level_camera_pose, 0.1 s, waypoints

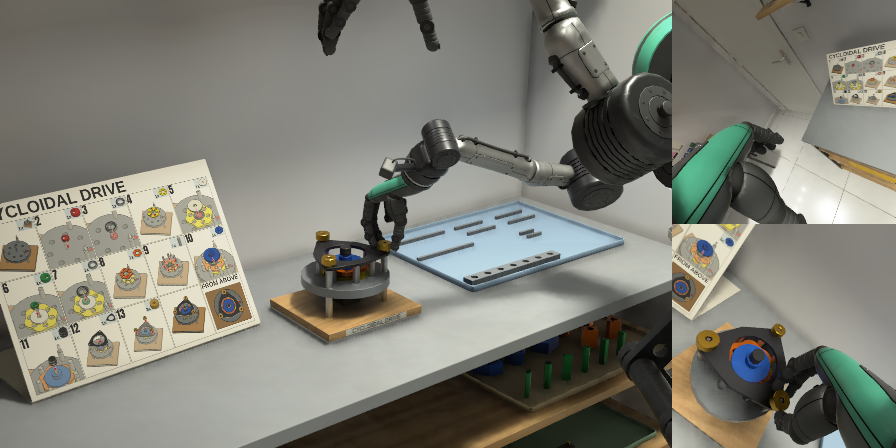R 84 641 1703, -1 100 0, -68 -1 74, 18, tips 8 31 124, 25 64 125, 5 65 125, -10 43 56, -22 41 51. L 51 207 1199, 0 100 -1, 100 0 3, 96, tips 15 12 123, 21 -106 124, 4 -106 125, -13 -107 122, -28 -104 102. Base. Camera 1572, 0 34 94, 100 0 0
R521660676499600500432499574018t500500500i500500500m500500500r500500500l500500500 L513552550500600499600500503096t500500500i500500500m500500500r500500500l500500500 B500500500

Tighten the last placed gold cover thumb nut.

R521660676499600500432499574020t501499500i500502500m500502500r500499500 L513552550500600500600500503096
